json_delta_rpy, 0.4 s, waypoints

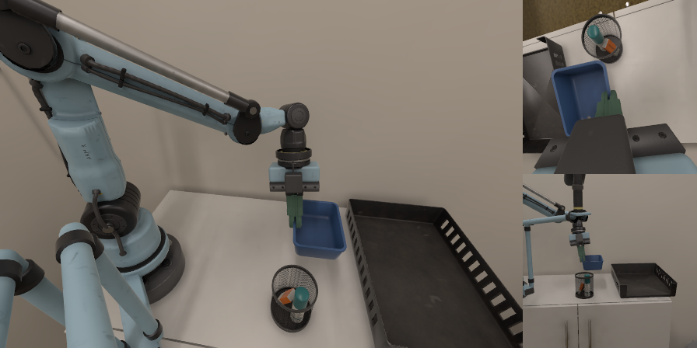R 292 -168 936, -16 -32 -93, -70 70 -12, 2. Camera 52 -370 1282, 48 65 -59, 80 -60 0

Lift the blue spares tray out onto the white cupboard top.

{"arm": {"position": {"x": -98.1, "y": 97.9, "z": -43.2}, "rotation": {"roll": 0.1, "pitch": 0.2, "yaw": -0.2}}}
